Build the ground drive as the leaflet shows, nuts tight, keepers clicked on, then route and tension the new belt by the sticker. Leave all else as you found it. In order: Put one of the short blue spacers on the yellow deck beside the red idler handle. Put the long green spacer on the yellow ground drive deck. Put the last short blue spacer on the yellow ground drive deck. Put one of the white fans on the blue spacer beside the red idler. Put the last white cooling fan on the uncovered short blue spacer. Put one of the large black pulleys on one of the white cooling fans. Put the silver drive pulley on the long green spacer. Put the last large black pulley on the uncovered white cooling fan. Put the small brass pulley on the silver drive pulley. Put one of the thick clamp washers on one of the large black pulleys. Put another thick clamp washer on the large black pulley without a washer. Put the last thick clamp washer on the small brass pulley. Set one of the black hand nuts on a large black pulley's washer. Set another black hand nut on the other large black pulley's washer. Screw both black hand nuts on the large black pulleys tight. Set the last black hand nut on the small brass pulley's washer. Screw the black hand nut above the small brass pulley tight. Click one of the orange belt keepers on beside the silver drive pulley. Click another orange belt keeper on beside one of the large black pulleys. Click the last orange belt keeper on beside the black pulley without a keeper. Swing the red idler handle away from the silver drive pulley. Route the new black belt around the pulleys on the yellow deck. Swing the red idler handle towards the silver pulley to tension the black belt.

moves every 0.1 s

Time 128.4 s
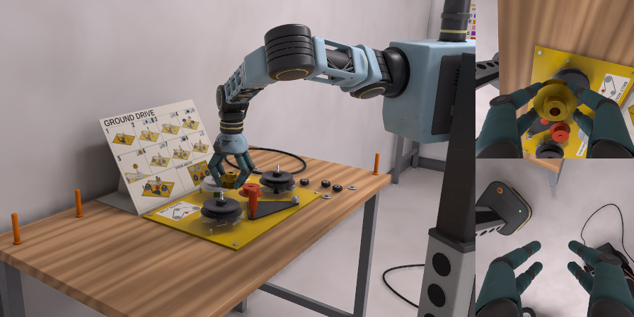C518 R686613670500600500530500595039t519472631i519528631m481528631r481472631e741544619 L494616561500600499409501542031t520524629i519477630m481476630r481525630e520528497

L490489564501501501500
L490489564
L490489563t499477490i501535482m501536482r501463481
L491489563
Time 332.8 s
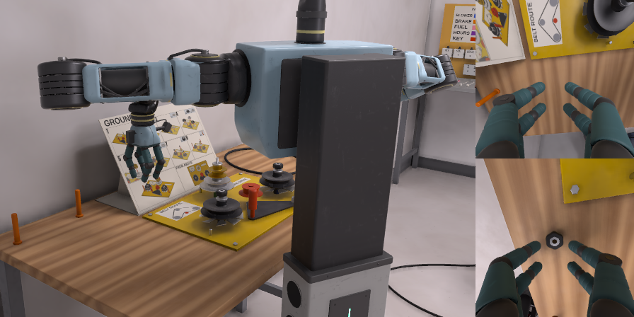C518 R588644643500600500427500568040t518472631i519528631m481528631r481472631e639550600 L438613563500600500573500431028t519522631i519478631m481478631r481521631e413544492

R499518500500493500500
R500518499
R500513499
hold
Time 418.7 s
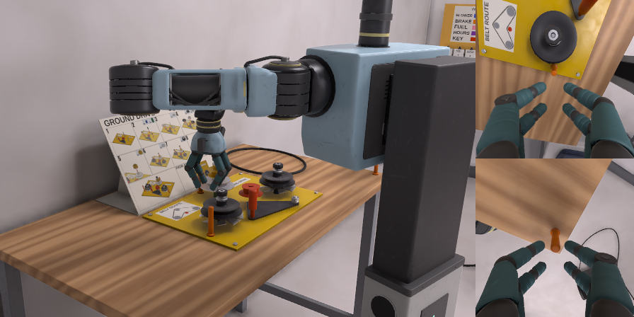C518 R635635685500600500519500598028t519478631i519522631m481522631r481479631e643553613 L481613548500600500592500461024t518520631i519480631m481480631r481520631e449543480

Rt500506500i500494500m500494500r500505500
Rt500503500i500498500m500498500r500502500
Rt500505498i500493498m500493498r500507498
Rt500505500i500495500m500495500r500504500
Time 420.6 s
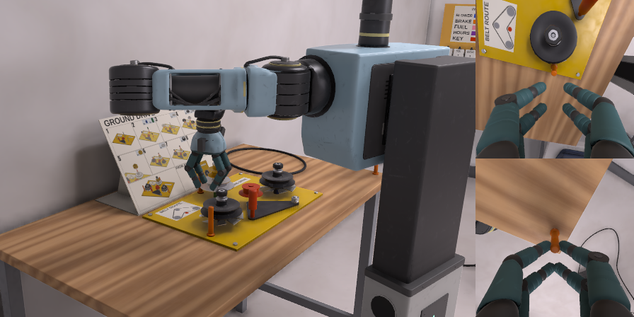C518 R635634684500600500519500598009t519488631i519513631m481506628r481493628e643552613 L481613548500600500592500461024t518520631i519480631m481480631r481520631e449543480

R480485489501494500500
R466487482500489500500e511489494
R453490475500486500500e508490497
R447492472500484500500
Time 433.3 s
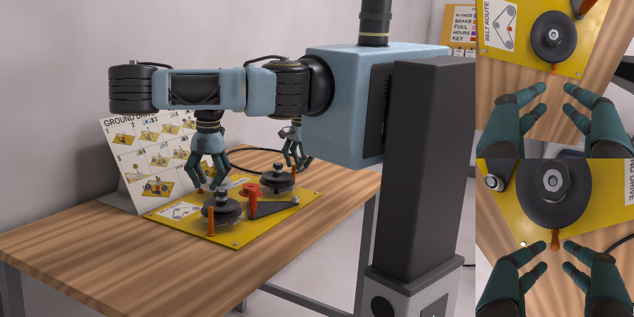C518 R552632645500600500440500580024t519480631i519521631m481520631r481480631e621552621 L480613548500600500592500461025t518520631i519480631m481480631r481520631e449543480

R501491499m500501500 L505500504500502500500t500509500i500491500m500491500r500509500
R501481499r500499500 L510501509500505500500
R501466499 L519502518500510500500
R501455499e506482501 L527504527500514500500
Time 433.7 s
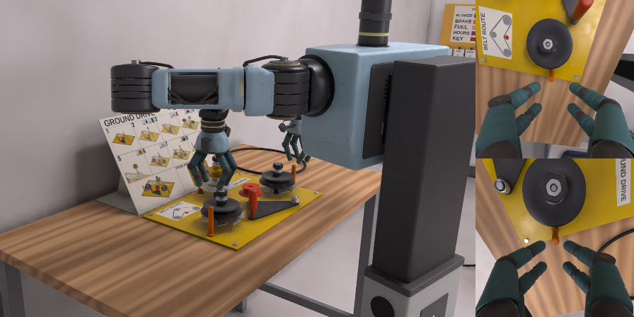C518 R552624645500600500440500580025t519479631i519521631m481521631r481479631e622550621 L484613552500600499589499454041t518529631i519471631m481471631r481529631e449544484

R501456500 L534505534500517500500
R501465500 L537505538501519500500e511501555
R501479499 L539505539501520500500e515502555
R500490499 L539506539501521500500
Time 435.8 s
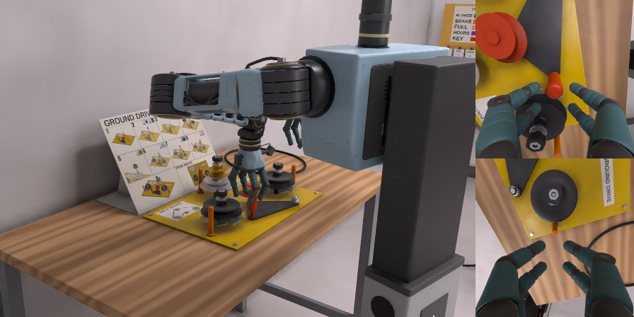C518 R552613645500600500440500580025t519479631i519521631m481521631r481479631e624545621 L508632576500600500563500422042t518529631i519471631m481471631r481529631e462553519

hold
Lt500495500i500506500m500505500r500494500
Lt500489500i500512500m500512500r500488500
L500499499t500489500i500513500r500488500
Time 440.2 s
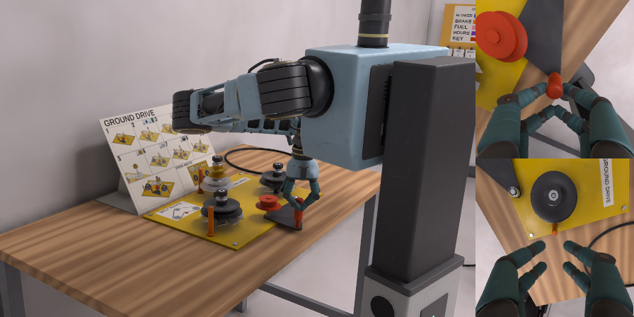C518 R552613645500600500440500580025t519479631i519521631m481521631r481479631e624546621 L541632558500600500600501492016t518516629i519484630m481495626r481504626e473564528

Lt500483493i501528486m500518489r500482489
Lt501500500i500500499m500501500r500500499
Lt500502500i500498500m500498500r500502500
Lt500505500i500497500m500496500r500504500
Lt500511501i500493500m500487502r500513502
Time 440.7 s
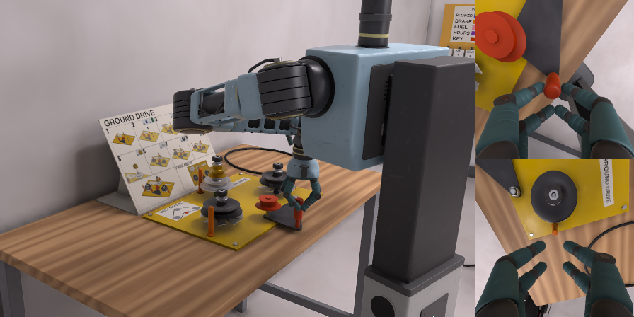C518 R552613645499600500440500580025t519479631i519521631m481521631r481479631e624546621 L542632558500600500600500492022t518517629i519479631m481493626r481507626e473564528

L501500499500500500500t500509501i500493499m500484503r500516503
Lt500506501i500493499m500485504r500516504
Lt500503501i500497500m500489503r500511503
Li500500501m500493502r500507502
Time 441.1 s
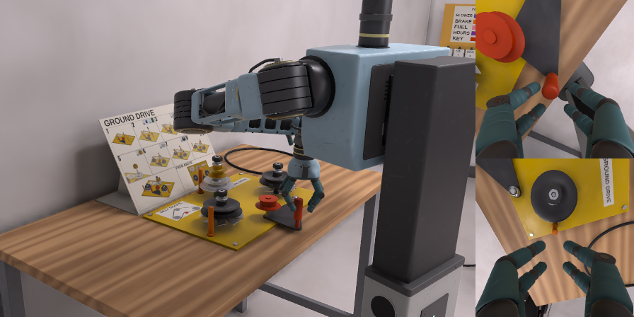C518 R552613645499600500440500580025t519479631i519521631m481521631r481479631e624546621 L542632558500600500600500492040t518527631i519471631m481477630r481524630e473564528

L499499498i500501500
Li500501500
hold
Lm500499500r500501500
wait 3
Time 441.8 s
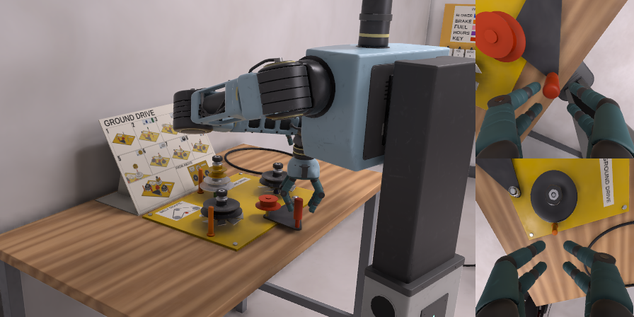C518 R552613645499600500440500580025t519479631i519521631m481521631r481479631e624546621 L542632558500600500600500492040t518528631i519472631m481472631r481528631e473564528

hold
L500501499
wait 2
L499500498
hold
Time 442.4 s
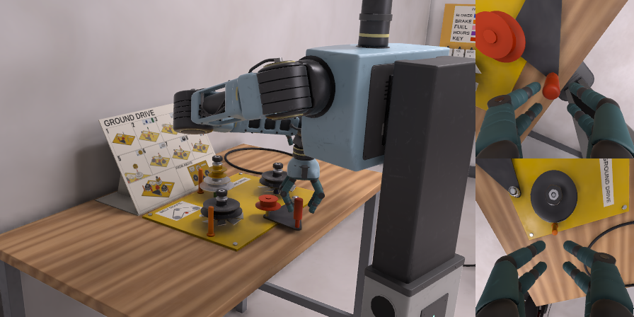C518 R552613645499600500440500580025t519479631i519521631m481521631r481479631e624546621 L542632558500600500600500492040t518528631i519472631m481472631r481528631e473564528

hold
hold
L500493499t500495500i500505500m500505500r500495500
L500486499
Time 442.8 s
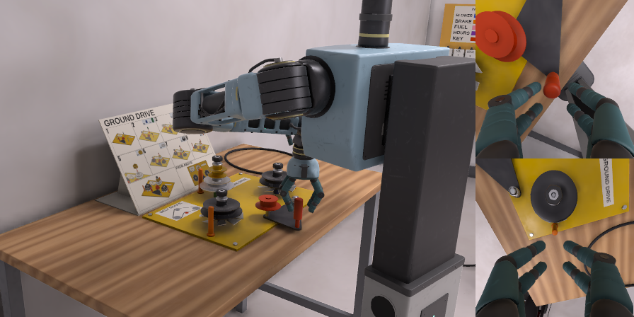C518 R552613645499600500440500580025t519479631i519521631m481521631r481479631e624546621 L542632558500600500600500492038t518527631i519472631m481473631r481527631e473564528

L500475499t500495500i500505500r500495500
L500468499t500499500i500501500m500501500r500499500
L500468498t500490497i500514496m500514496r500485496
L500475499t500498500i500502500m500502500r500498500
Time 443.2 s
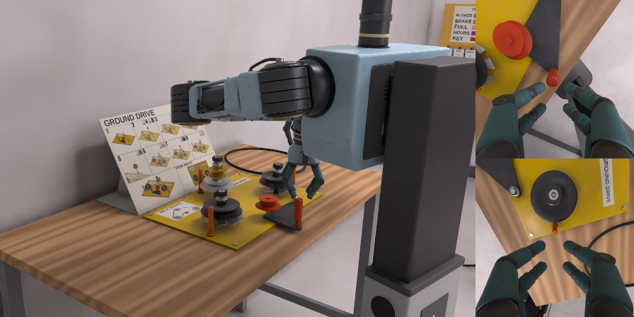C518 R552613645499600500440500580025t519479631i519521631m481521631r481479631e624546621 L542621558500600501600500492021t518518630i519482630m481482630r481518630e471560529

L500485499t500490497i500514496m500514496r500486496
L500493499t500504502i500496502m500496502r500505502
Lt500504501
Li500493502
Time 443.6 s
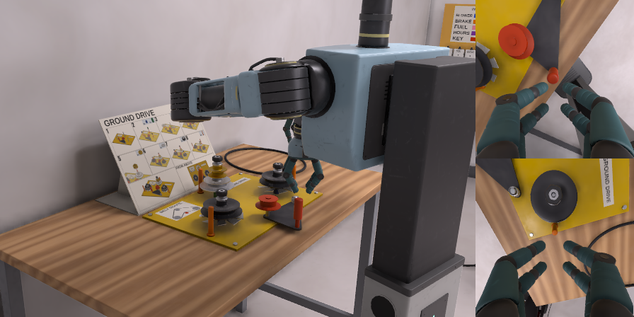C518 R552613645499600500440500580025t519479631i519521631m481521631r481479631e624546621 L542619558500600500600500492022t518520631i519481631m481482631r481519631e471558529

Lm500496501
hold
B502498500
B506492500
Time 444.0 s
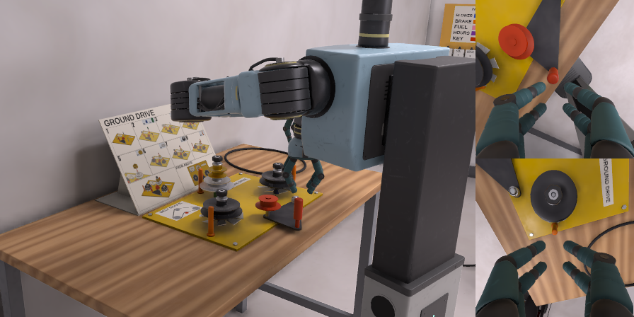C518 R552613645499600500440500580025t519479631i519521631m481521631r481479631e624546621 L542618558500600501600500492026t518521631i519479631m481479631r481521631e471558529

B512484500
B519475500
B525467500
B530460501
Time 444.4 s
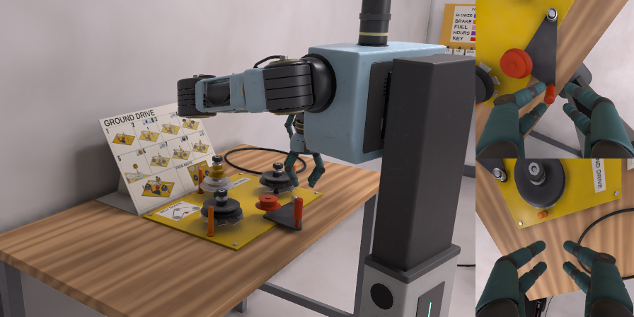C518 R556613660500600500440500580025t519479631i519521631m481521631r481479631e627546633 L545619573500600501600500492026t518521631i519479631m481479631r481521631e474558541

B534455501
B537451500
B539449500
B540448500
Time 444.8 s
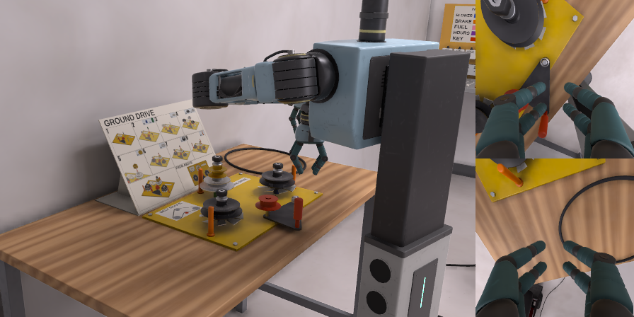C518 R563613686499600500439500580025t519479631i519521631m481521631r481479631e634546659 L552619599500600500600500492026t518521631i519479631m481479631r481521631e481558567

B540447500
B539449501
B537452501
B533457500
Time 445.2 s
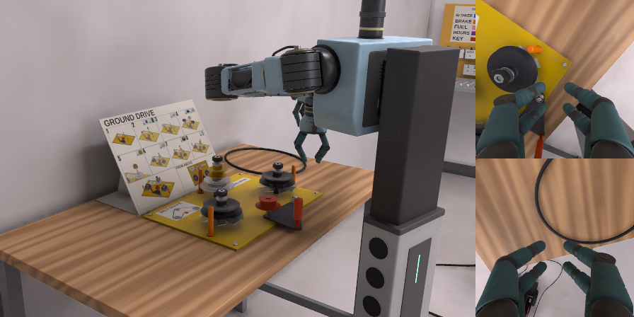C518 R569613713499600500439500579025t519479631i519521631m481521631r481479631e641546686 L559619626500600500600500493026t518521631i519479631m481479631r481521631e488558594

B529462500
B523469500
B517477500
B511485500
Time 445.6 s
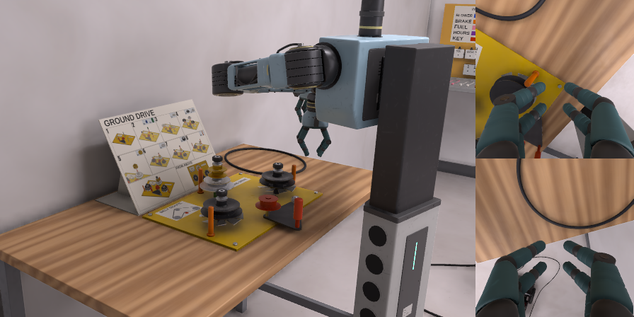C518 R573613728499600500439500579025t519479631i519521631m481521631r481479631e645545703 L563619641500600500600500493026t518521631i519479631m481479631r481521631e492558611

hold
hold
hold
hold
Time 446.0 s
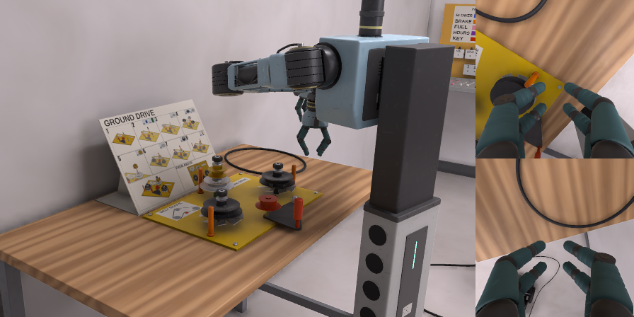C518 R573612728500600500439500579025t519479631i519521631m481521631r481479631e646545705 L563618641500600501600500493026t518521631i519479631m481479631r481521631e493558612

hold
hold
hold
hold
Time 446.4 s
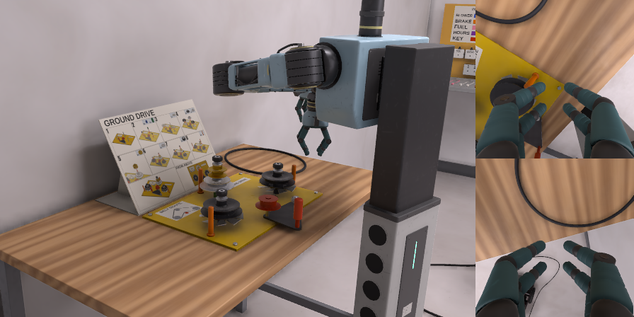C518 R574613729499600500439500579025t519479631i519521631m481521631r481479631e646546705 L563619642500600500600500493026t518521631i519479631m481479631r481521631e493558613

hold
R499501496500494500500 L494502503500496500500
R498505494500486500500 L488505511500491500500
R496511490500474500500 L477511521500482500500
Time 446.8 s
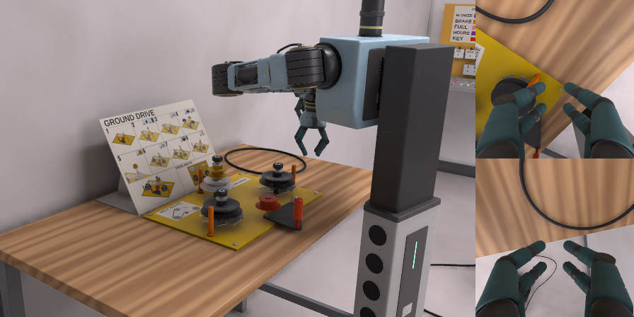C518 R573614728499600500432500573025t519479631i519521631m481521631r481479631e645546705 L561620644500600500600500499026t518521631i519479631m481479631r481521631e492558612

R494516485501464500500 L467515530500475500500
R492520482501455500500 L459518536500469500500
R492521481501450500500 L455519539501466500500
R493523483500448499500e490506501 L454520541501465500500
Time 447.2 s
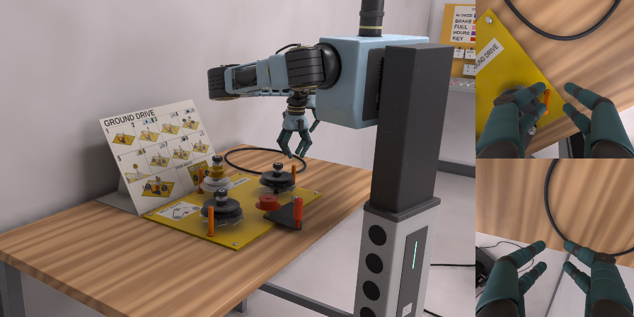C518 R570621723500600500404500529025t519479631i519521631m481521631r481479631e644548705 L548626657500600499594500534026t518521631i519479631m481479631r481521631e490560609

R494525484500450499500e489506501 L453521542501465500500
R494533486500462500500e489511500 L453520542501465500500
R495539488500477500500e489514499 L454520541501465501500
R497537491e489514499 L455520540501466501500
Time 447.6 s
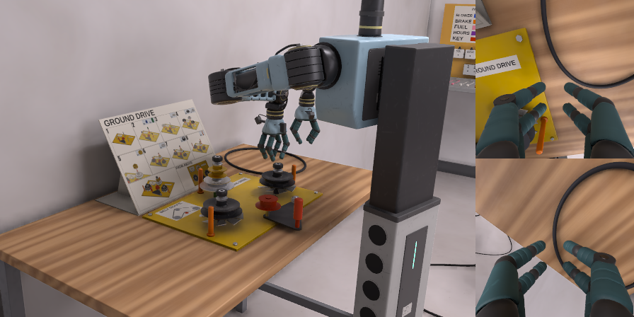C518 R568633719500600500401500487025t519479631i519521631m481521631r481479631e640552705 L532633672501600499572500569026t518521631i519479631m481479631r481521631e491563609

R499529494 L458519538501468501500
R500516497 L466515530501474501500
L476510522501481501500
R500501498 L487505511501489501500
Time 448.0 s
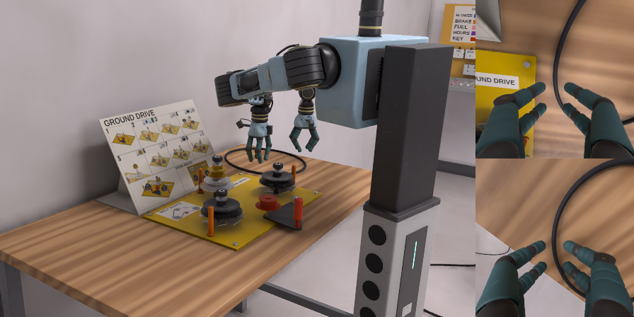C518 R568638718500600500401500486025t519479631i519521631m481521631r481479631e638555705 L521638683500600499549501587026t518521631i519479631m481479631r481521631e496565612

hold
hold
R500499499 L500499499501500500500
hold
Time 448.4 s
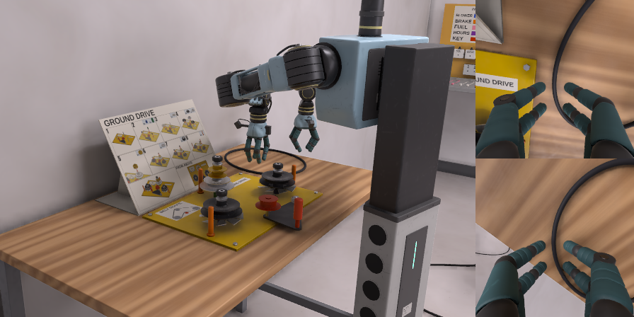C518 R568639718500600500401500486025t519479631i519521631m481521631r481479631e638555705 L520639683500600500547500588026t518521631i519479631m481479631r481521631e496566613

hold
hold
R500506498 L500506499
R500513498 L499514499501499500500
R500522498 L500522499
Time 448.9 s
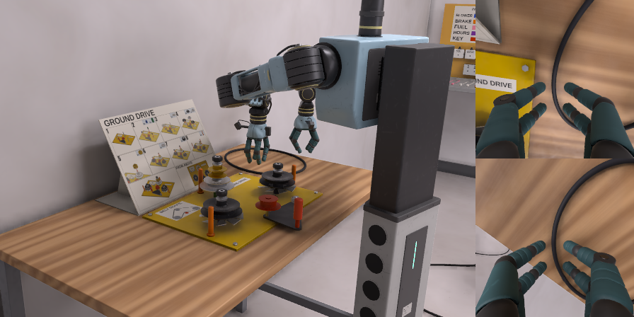C518 R568640718500600500401500486025t519479631i519521631m481521631r481479631e638555705 L520641684500600500546500589026t518521631i519479631m481479631r481521631e497566613

R500526498 L499526499
R500525498 L500525499
R500521499 L500522499
R500513499 L500513499
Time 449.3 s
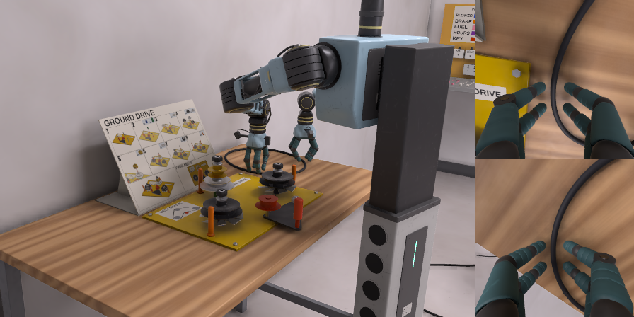C518 R568648718500600500401500486025t519479631i519521631m481521631r481479631e635559704 L520648684500600500546500589026t518521631i519479631m481479631r481521631e500570613

hold
hold
Rt500504500i500496500m500495500r500505500 Lt500495500i500505500m500505500r500494500
hold
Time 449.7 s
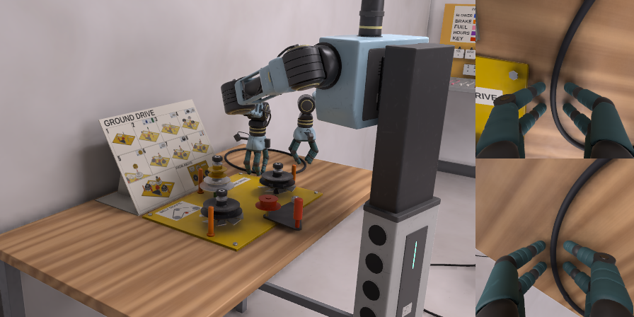C518 R568651718500600500401500486025t519479631i519521631m481521631r481479631e635560704 L520651684500600501546499589026t518521631i519479631m481479631r481521631e500571613

R500500499t500504500i500496500r500505500 L500501499t500495500i500505500m500505500
Rt500504500i500496500m500495500r500505500 Lt500495500i500505500m500505500r500494500
Rt500504500i500496500m500495500r500505500 Lt500495500i500505500m500505500r500494500
Rt500504500i500496500m500495500r500505500 Lt500495500i500505500m500505500r500494500
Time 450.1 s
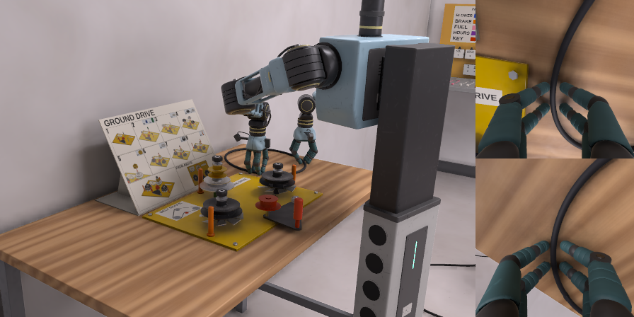C518 R568651718500600500401500486014t519485631i519515631m481514631r481486631e635560704 L520651684500600501546499589011t518514631i519486631m481485631r481514632e501571614

Rt500504500i500496500m500495500r500505500 Lt500495500i500505500m500505500r500494500
Rt500504500i500496500m500495500r500505500 Lt500495500i500505500m500505500r500494500
Rt500504500i500496500m500495500r500505500 Lt500495500i500505500m500506500r500494500
Rt500505500i500495500m500494500r500506500 Lt500494499i500506499m500506499r500493499
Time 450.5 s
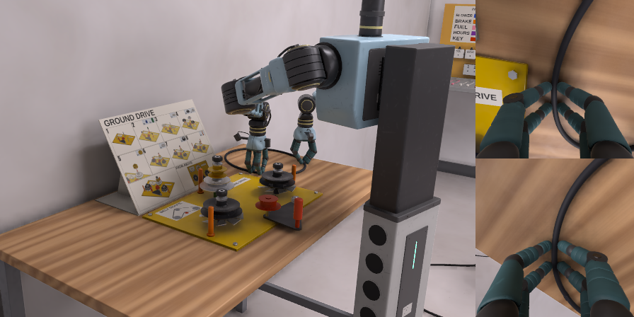C518 R568651718500600500401500486007t519489631i519512631m481511632r481488632e635560704 L520650684500600501546499589006t518510632i519488632m481488632r481511632e501571614

Rt500505500m500493499r500507499 Lt500498499i500507499m500507499r500492499
Rt500506500i500494500m500492499r500508499 Li500503499m500508499r500491499
Rt500502499i500492499m500496498r500504498 Lm500504498r500490498
Rt500505498i500495498m500494498r500506498 Lt500490496i500514494m500514494r500485493
Rt500519490i500474486m500473485r500528485 Lt500476487i500534479m500535478r500465477
Rt500532480i500458468m500457467r500544467 Lt500465475i500547459m500548457r500453456
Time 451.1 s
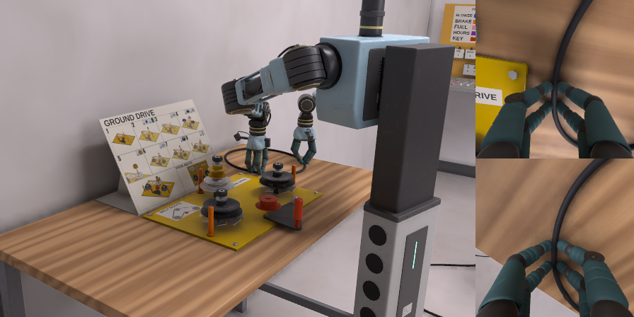C518 R568650718500600500401500486004t519490632i519511632m481510633r481489633e635560704 L520650684501600501546499589004t519510632i519490632m481489633r481510633e501571614

Rt500539470i500450451m500450449r500551449 Lt500462471i500549451m500550450r500450449
Ri500451451m500450449
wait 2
R500493499 L500494498
R500483499 L500484498
R500467499 L500468498
